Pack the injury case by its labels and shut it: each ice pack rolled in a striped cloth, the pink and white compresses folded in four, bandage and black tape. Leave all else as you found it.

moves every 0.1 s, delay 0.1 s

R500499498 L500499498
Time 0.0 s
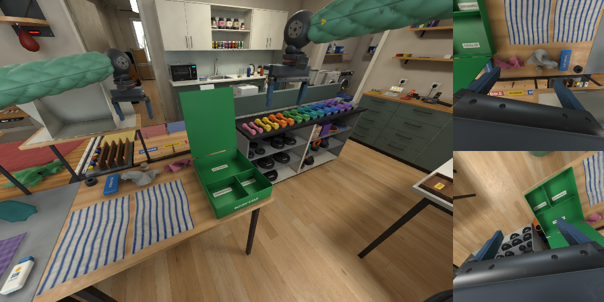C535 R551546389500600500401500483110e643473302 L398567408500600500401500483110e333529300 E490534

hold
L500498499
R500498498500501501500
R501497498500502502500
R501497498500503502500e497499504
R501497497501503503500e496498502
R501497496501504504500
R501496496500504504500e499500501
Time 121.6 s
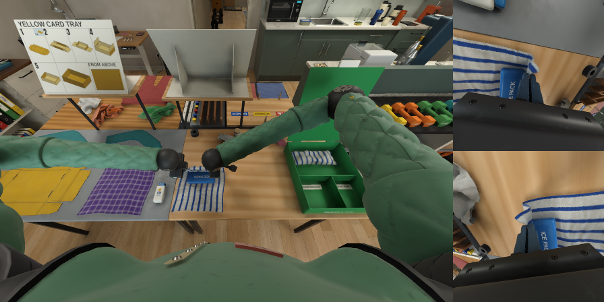C552 R485672349500593537500537407002e599576359 L442672350501593537500463593002e327576305 E500552

R501510478507500500500 L501510479508500501500
R501513480507500500500 L501513480508500501500
R501514484507500500500e487514500 L501513484507500500500
R501513488507500500500 L501512487507500500500
R501510491506500500500 L501510491506500500500
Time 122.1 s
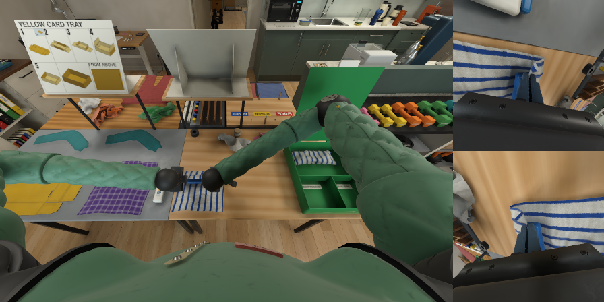C552 R485678340500588548500548412002e594585359 L442678340500587549500451587002e326584300 E500552

R501507493504500500500 L501507494504500500500
R501503496503500500500 L501503496
R501500499
L501499499
hold
hold
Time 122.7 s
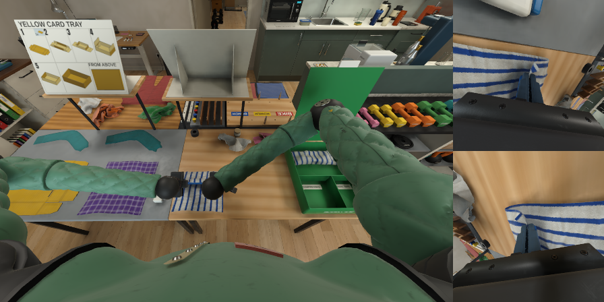C552 R485681338500585553500553415002e591589359 L442681338500585553500447585002e326588298 E500552

R501501498 L501500498
R501502496 L501502496
hold
R501500498
hold
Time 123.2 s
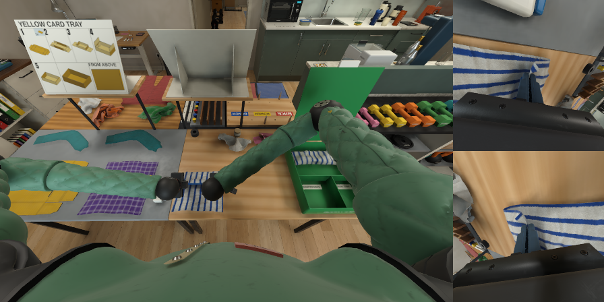C552 R485682338500585553500553415002e590590358 L442682338500585553500447585002e326589298 E500552

hold
hold
R501497498500500500531 L500498498501500500531
R501496497 L500496497
hold
hold
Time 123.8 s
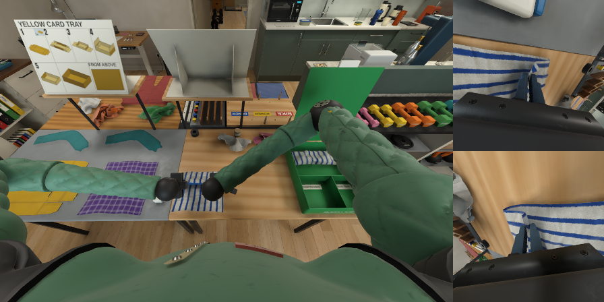C552 R485681337500585553500553415019e590590358 L442681337500585553500447585016e326588298 E500552

hold
hold
hold
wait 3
R500496491497500500500 L501497491497500500500
R500495482494500500500 L501495482494500500500e499493502
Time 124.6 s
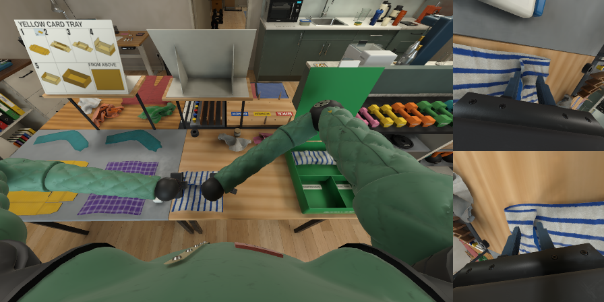C552 R485681337500585553500553415033e590590358 L442681337500585553500447585033e326588298 E500552

R501495473490500500500 L501495473490500500500
R501497468486500500500e504504497 L501497468486500501500
R500499467484500500500e505504497 L500499467484500501500
R499501468484500501500e505506496 L499501469483500500500
R499503469483500501500e506508495 L499502470483500500500
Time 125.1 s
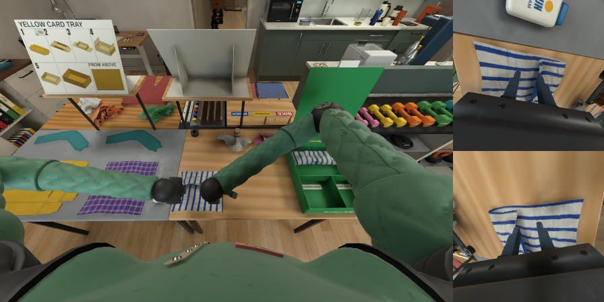C552 R485680324500594535500535406033e592592357 L442680324500594535500465594033e325585298 E500552

R499503470483500500500 L499503470483500500500
R499506472485500500500 L500506471485500500500
R500509473488500500500 L500508473488500500500
R501508479491500500500 L501508479491500500500
R501506486494500500500 L501506485494500500500
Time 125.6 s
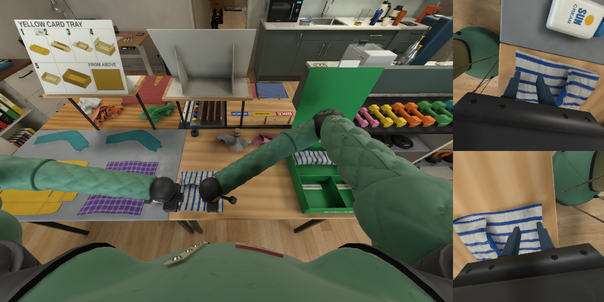C552 R484683309500600509500509400033e594597355 L441683309501600509500491600033e324584297 E500552

R501503493497500500500 L501503492497500501500
hold
hold
L501499500500500500500
R501499499
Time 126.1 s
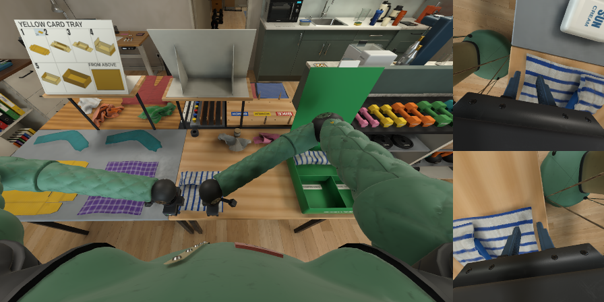C552 R484685305500600503500503400033e595600354 L441685305500600503500497600033e325585297 E500552

R501501499 L501501499
R501504499 L501503499
R501506499 L501506500
R501507499 L501507500
R501507499 L501507500
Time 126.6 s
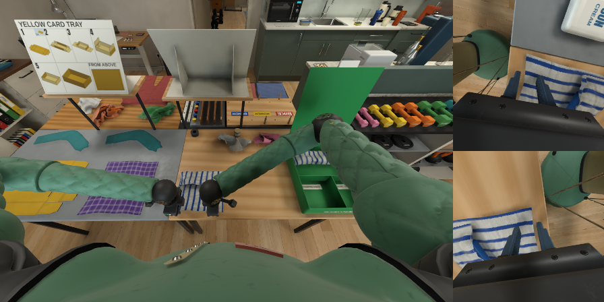C552 R484687306500600503500503400033e595601353 L441687306500600503500497600033e325586298 E500552

R501506499 L501506499
R501504499 L501504499
R501503499 L501502499
hold
L501500499
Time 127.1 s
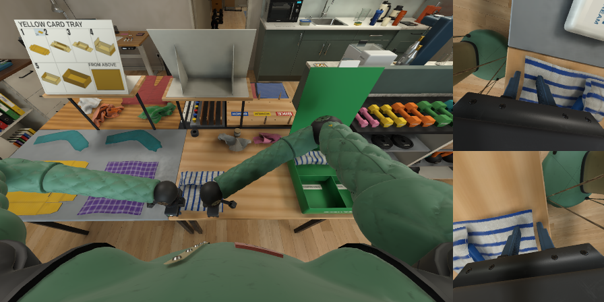C552 R484690306500600503500503400033e595603352 L441690306500600503500497600033e326588298 E500552

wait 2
R501500502500500500489e500496502 L501500502500500500489
R501500505e501495502 L501500504
Re501497501
L500500501
hold
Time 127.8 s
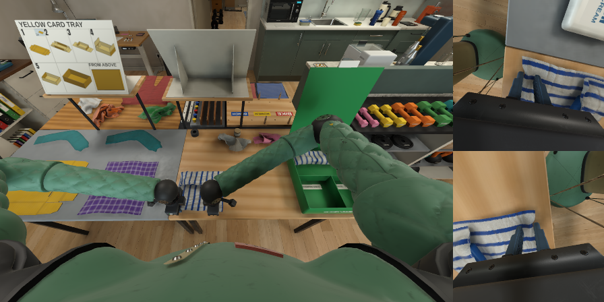C552 R484690307500600503500503400022e595601353 L441690307500600503500497600022e326588298 E500552

hold
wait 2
R501500502500500500490 L501500502500500500490
R501500504 L501500504e502496506
R501500503
L501500501500500500497
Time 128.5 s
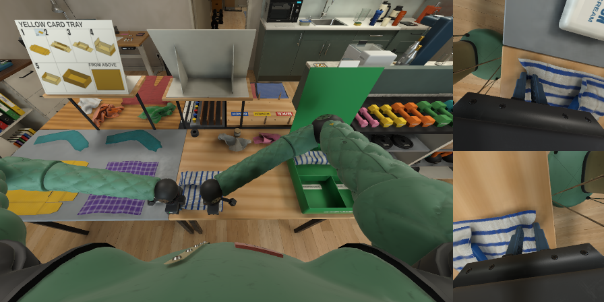C552 R484690309500600503500503400013e595601353 L441690309500600503500497600012e326586299 E500552

R501500499500500500497
L500500499500500500504
R501500499500500500503
hold
hold
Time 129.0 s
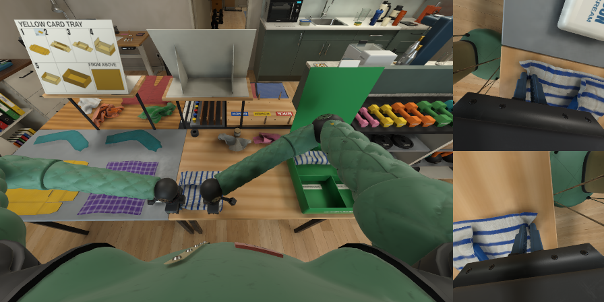C552 R484690309500600503500503400008e595601353 L441690309501600502500498600011e326586299 E500552

hold
hold
R501500499500500500494 L501500501500501500494
R501500500500500500494 L501500501500501500494
R501500501500500500494 L501500501500500501494
L501500501
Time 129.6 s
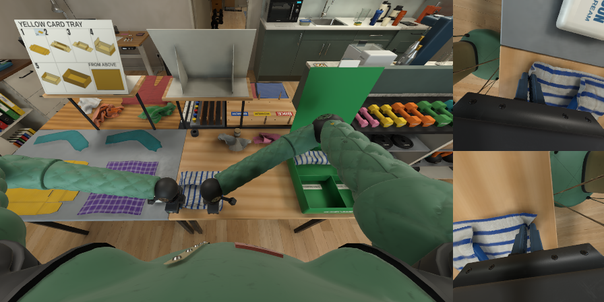C552 R484690309500600503500503400002e595601353 L441690309501600502500498600002e326586299 E500552

R501500500
hold
hold
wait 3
R501494500 L500494500500500500500
R501487502499500500500 L500487501499500500500
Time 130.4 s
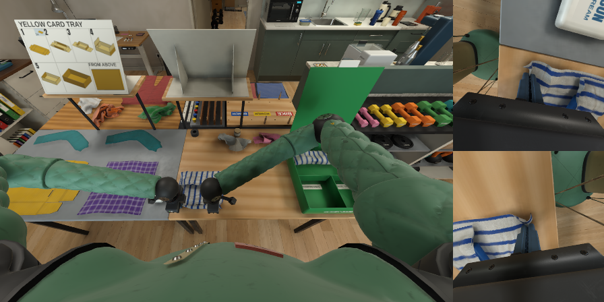C552 R484689309500600502500502400002e596600353 L441689310500600502500498600002e326586300 E500552

R501480504498500501500 L501480503498500500500
R501475507497500501500e505481505 L501475506498500500500
R501474509497500500500 L501474508497500500500
R500475510496500500500 L501475510496500500500
R501476513496500500500 L501476513496500500500
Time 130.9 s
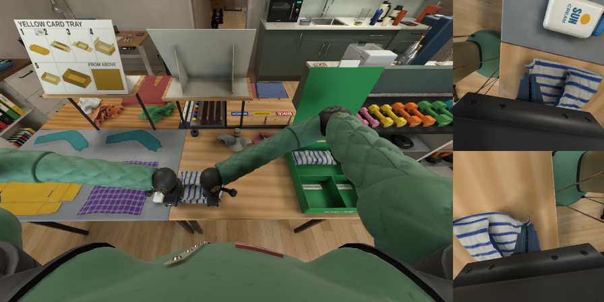C552 R484679313500600498500498400002e598593355 L441679313500600498500502600002e325581300 E500552

R501478515496500500500 L501477515496500500500
R501479517496500500500 L501479517495500500500
R501481518495500500500 L501481519495500501500e503486511
R501482520495500500500 L501483520495500501500e505486513
R501485521495500500500 L501485522495500500500
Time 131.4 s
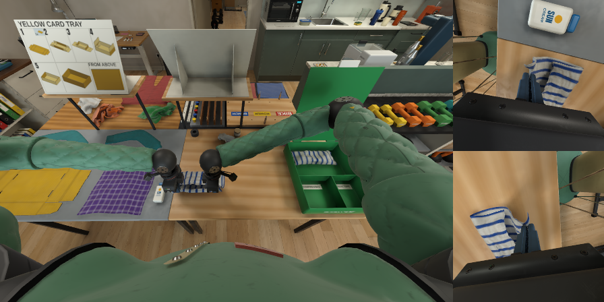C552 R484668322500599490500490401002e602585356 L441668322500599490500510599002e325574303 E500552

R501489523495500500500 L501488523495500500500
R501493524495500500500 L501492523495500500500
R501494525495500500500e503493501 L501494524495500500500
R501495525494500500500 L501496525495500500500
R501497525494500500500 L501497525494500500500
